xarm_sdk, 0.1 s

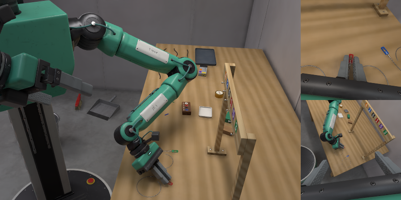R 565 11 488, -11 76 -64, 77 48 43, 110. L 507 308 15, 68 35 -65, 46 -89 0, 11. Camera 1028 -90 769, -71 45 -55, 53 85 1
right.set_servo_cartesian([565.0, 11.4, 488.2, 146.0, -39.5, 145.1])
right.set_gripper_position(850)
left.set_servo_cartesian([507.1, 308.3, 15.4, -179.9, -49.8, 27.5])
left.set_gripper_position(85)

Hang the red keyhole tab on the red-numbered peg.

right.set_servo_cartesian([565.2, 12.0, 488.1, 146.0, -39.4, 145.1])
left.set_servo_cartesian([507.1, 309.6, 28.1, -179.4, -50.7, 27.2])
left.set_gripper_position(0)
